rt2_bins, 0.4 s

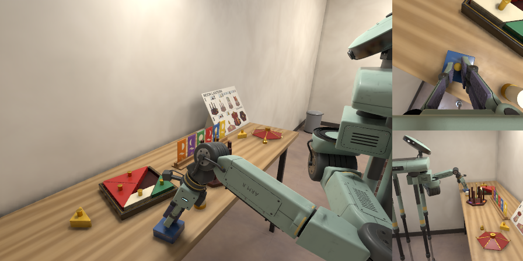R 585 362 54, 44 18 -88, 37 -93 -1, 15. Base. Camera 230 751 517, 53 -78 -34, -83 -56 0

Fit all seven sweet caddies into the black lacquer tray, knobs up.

0 133 124 166 128 128 135 235 128 128 128
